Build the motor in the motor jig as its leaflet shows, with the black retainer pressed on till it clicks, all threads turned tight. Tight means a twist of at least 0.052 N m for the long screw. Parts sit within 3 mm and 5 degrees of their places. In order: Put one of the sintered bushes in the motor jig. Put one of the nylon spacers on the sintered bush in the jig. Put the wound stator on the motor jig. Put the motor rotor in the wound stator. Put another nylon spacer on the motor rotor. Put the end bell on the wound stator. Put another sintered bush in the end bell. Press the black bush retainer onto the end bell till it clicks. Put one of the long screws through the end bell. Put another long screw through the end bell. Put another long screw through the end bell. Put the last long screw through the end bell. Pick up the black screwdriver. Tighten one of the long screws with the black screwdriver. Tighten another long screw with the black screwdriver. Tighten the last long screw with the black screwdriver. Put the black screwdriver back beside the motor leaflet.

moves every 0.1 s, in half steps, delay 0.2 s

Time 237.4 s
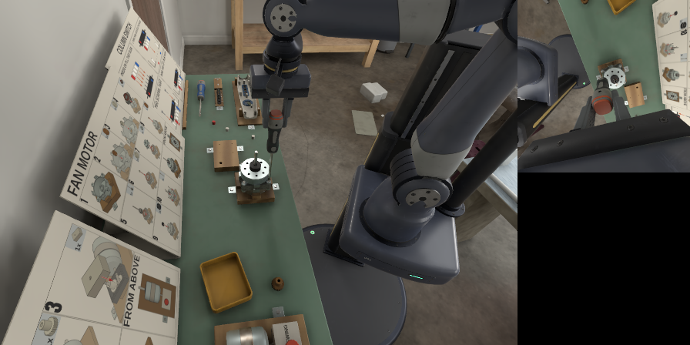C548 R514600376500600500400500500030e595526356

R507504493500620500500
R506504492500620500500
R505504490500618500500
R503504489500618500500
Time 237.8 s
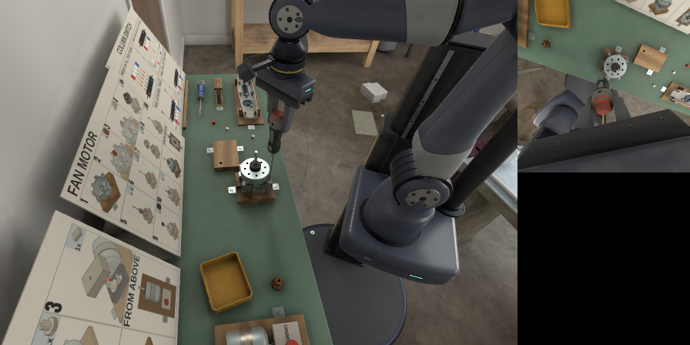C548 R516600375500600500438500579030e597526356

R500504489500620500500
R499504490500618500500
R496504490500618500500
R493504490501618499500
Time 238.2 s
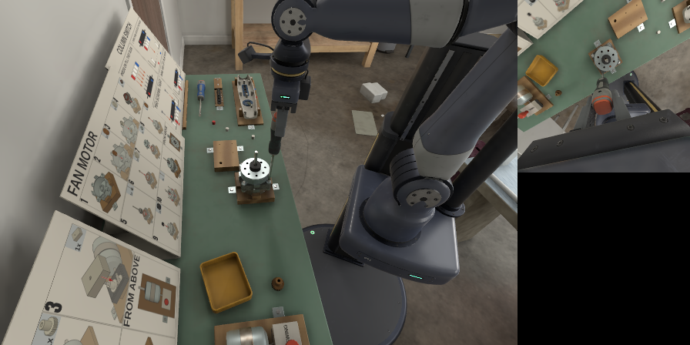C548 R517600372500600500522500597030e599526356

R492504491501618499500
R492504494500620500500
R490504498500620500500
R489504500500618500500
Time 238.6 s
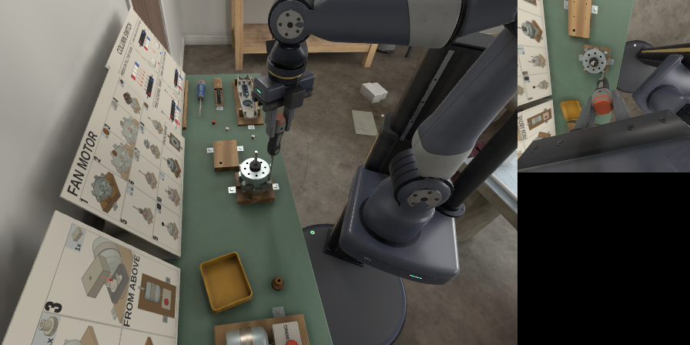C548 R515600370500600500590500543030e598526356

R489504502501618499500
R490504504501618499500
R491504505500620500500
R493504507501616501500
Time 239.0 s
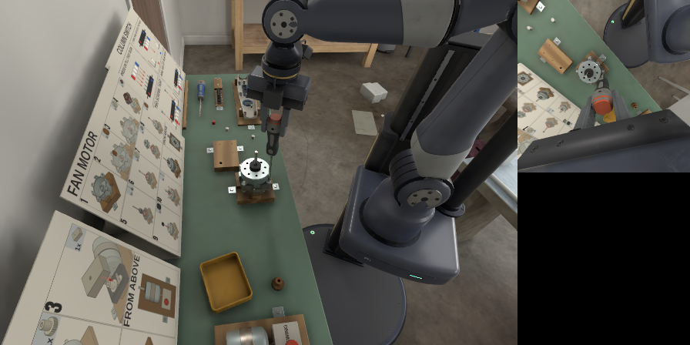C548 R513600370500600500590500457030e595526356

R494502508501608499500
R497502508500592500500
R498502504500556500500
R499502501500520500500
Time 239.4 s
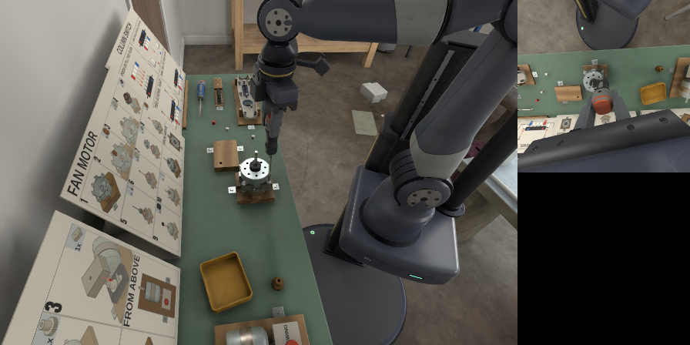C548 R511600372500600500521500402030e593526357

hold
hold
R502498496501462501500
R503496492501420501500
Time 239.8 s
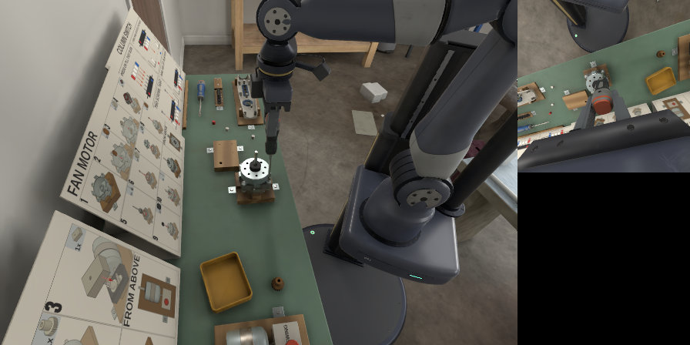C548 R511600373500600500513500401030e593526357

R506496492500396500500
R509498492500386500500
R509500492500382500500
R510500493500382500500
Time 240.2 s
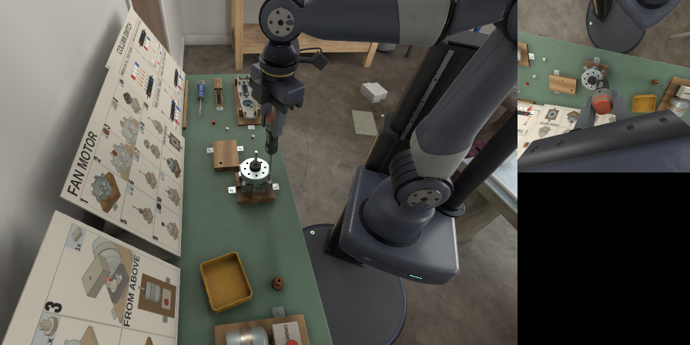C548 R512599371499600500575501434030e595526356

R511498498499382499500
R511498500500382500500
R511500503500382500500
R510500505501384499500
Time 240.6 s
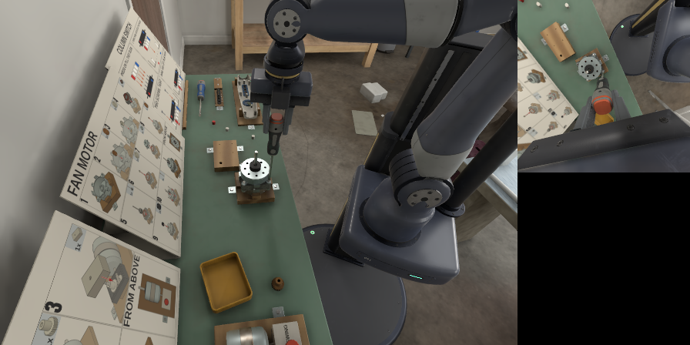C548 R514599370499600500598501518030e597526356

R508500506501382499500
R508500509500382500500
R505498512500384500500
R502498511500384500500
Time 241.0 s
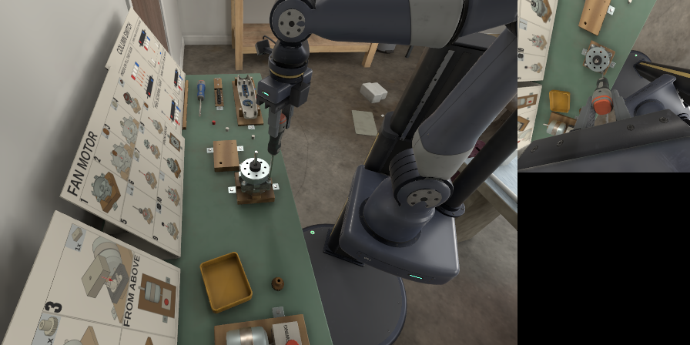C548 R516600371500600500557500582030e598526356

R498500510501384499500
R497500508501382499500
R495498510500382500500
R493498510500382500500
